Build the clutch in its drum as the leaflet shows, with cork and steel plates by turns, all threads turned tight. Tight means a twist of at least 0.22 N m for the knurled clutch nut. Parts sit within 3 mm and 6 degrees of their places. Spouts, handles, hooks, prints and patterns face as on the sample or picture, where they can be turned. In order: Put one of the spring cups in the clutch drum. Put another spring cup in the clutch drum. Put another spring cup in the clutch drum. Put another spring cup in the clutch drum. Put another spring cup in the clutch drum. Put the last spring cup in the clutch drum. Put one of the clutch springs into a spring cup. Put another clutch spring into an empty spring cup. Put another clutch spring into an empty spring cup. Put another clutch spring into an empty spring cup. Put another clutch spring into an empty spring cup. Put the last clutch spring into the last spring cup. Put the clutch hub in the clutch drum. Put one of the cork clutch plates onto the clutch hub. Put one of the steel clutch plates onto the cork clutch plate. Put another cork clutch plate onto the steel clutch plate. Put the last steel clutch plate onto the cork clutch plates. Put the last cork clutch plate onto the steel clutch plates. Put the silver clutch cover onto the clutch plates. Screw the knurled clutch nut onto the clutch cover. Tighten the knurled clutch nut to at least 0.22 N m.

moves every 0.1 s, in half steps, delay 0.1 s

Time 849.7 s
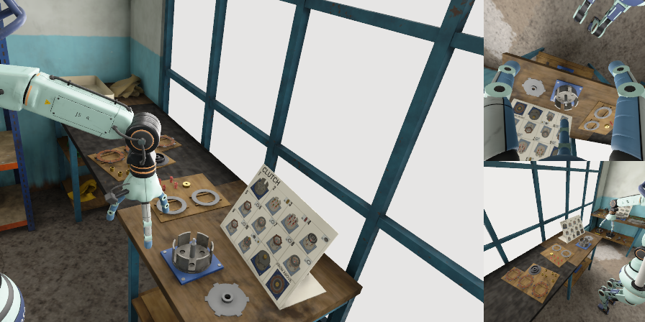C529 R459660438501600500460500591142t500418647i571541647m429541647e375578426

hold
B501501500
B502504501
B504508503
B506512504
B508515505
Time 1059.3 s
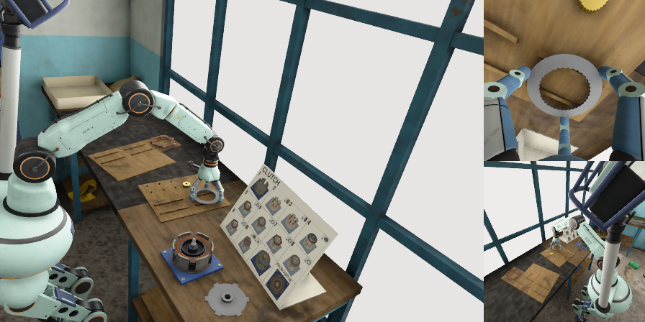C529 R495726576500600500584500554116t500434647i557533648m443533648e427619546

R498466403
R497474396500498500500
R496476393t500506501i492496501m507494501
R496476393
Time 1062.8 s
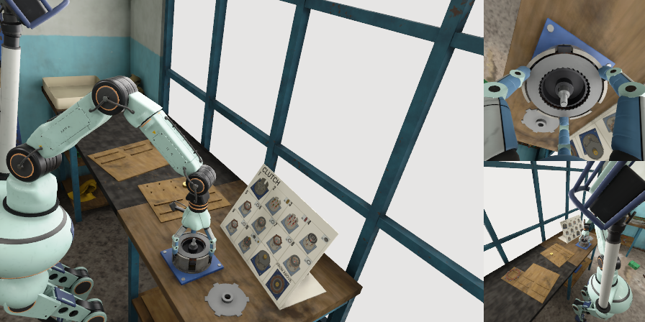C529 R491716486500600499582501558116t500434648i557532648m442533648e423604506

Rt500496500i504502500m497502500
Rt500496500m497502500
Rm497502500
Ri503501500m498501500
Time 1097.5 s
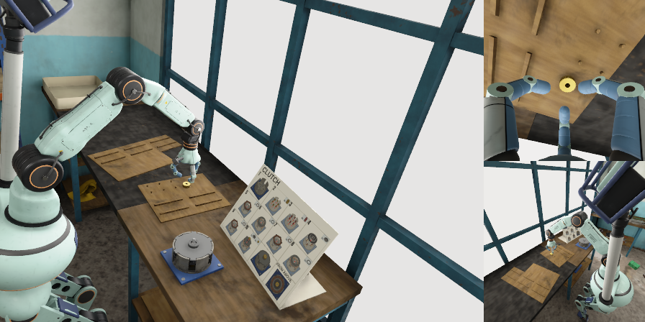C529 R471723597500600499453501588047t500469632i527516632m473516633e419611548

R498508504503500499500
hold
hold
hold
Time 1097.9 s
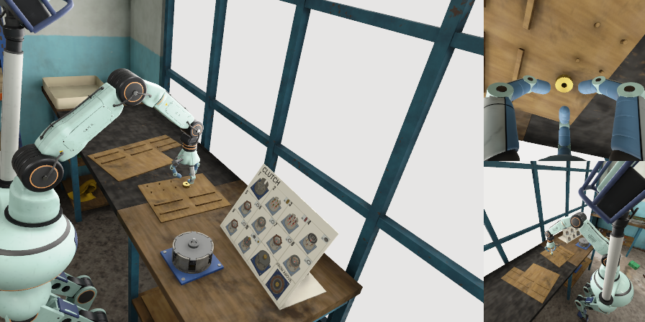C529 R471724597500600500453500588047t500469632i527516632m473516633e419612549

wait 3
R501514503
R501526503
R502534501
R502532501
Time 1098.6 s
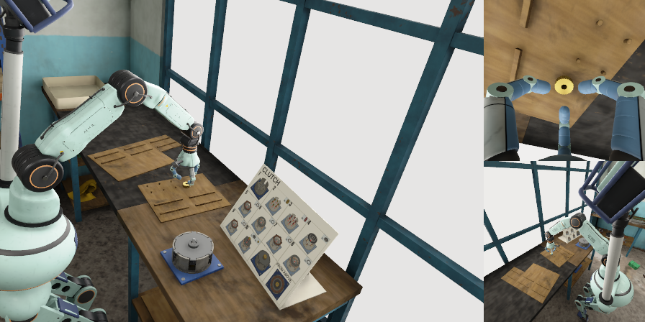C529 R471727598500600500453500588047t500469632i527516632m473516633e420613550

R500528500
R498520499
R500510500
R500504500
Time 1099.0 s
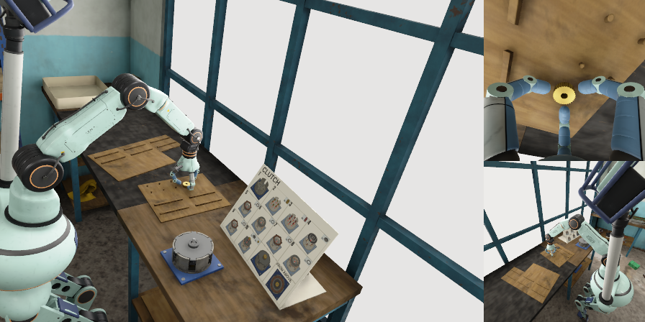C529 R471733598500600500453500588047t500469632i527516632m473516633e421617551

hold
R500500500
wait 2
Rt500505500i495497500m504497500
Rt500510500i491495500
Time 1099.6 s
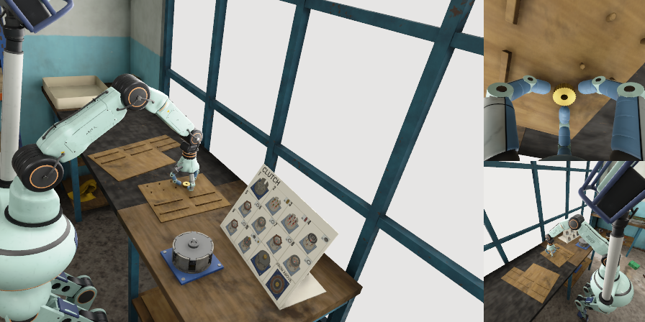C529 R471733598500600500453500588047t500469632i527516632m473516633e421617551

Ri496498500m504497500
Rt500505500i496498500m504498500
Rt500497500i500499500m504498500
Rt500500499i496497498m503498498
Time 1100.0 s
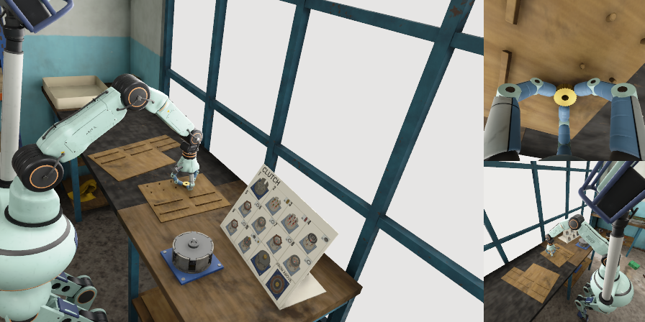C529 R471733598500600500453500588032t500477633i521513633m478512633e421617551

Rt500505496i490494494m509495494
Rt500508496i488493493m510494493
hold
Rt500507496i489494493m510495494
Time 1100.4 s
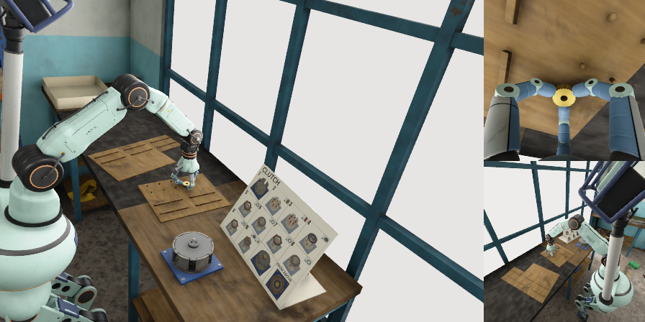C529 R471733598500600500453500588028t500477631i519510631m481511631e421617551

Rt500508496
Rt500507497i490495494m510495495
Rm509495495
Rt500506497
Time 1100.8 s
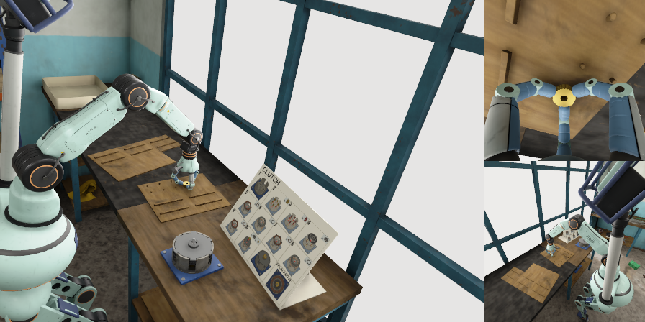C529 R471733598500600500453500588028t500478631i519510631m481511631e421617551

Ri491495495m508496495
Rt500505497i492496495m508496496
R500496500
R501478498
R502462488500498500500
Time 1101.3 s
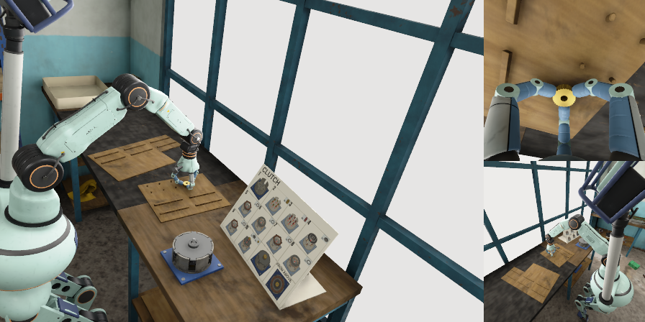C529 R471733598500600500453500588028t500478631i519511631m481511631e421616551

R507456458500496500500
R514460428500494500500
R518468408500490500500t500506497i491495494m509495495
R518474399499488502500
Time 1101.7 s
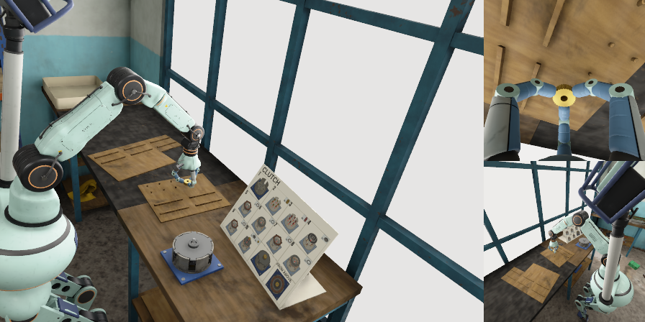C529 R474724587501600501450500587028t500478631i519511631m481511631e419609545

R518478399499488502500
R518480399499486502500i491495495
R519480397498486499500
R518480399498486499500
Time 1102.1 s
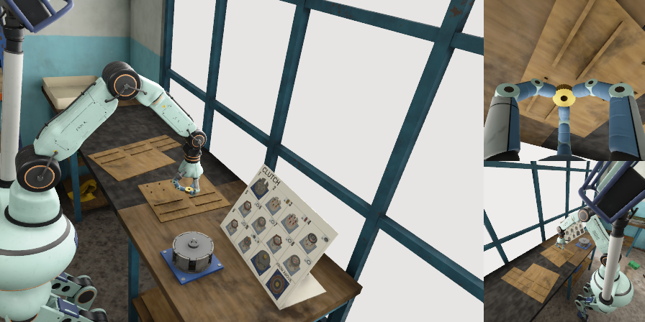C529 R478719564500600501441499581028t500478631i519511631m481511631e419602533

R518480399500486500500
R518480399499484502500
R518478399497484501500
R519478397498484499500
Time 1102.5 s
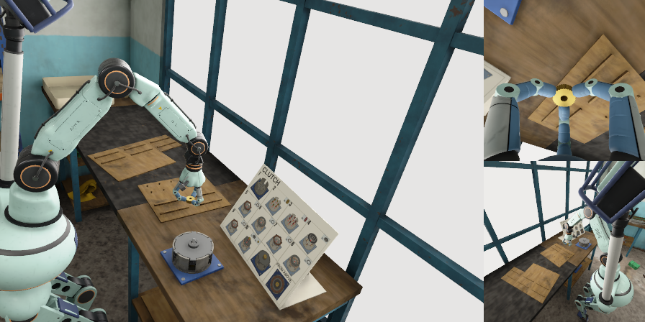C529 R482715541500600501432499574028t500478631i519511631m481511631e418597523

R518478399500486500500
R519480397499486502500
R518480399498486499500
R518480399498486499500
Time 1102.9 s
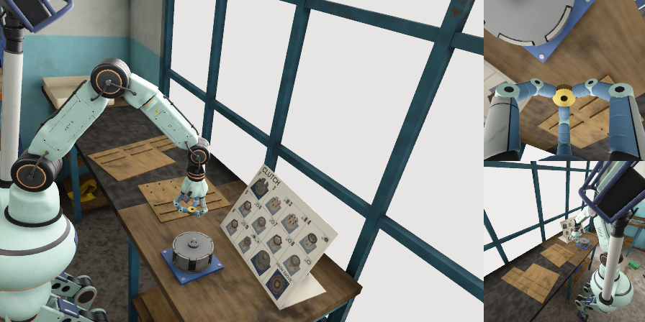C529 R486710516500600501424500565028t500478631i519511631m481511631e417594512

R517480400498488499500
R519480401500488500500
R518484408500490500500
R515492417497492501500
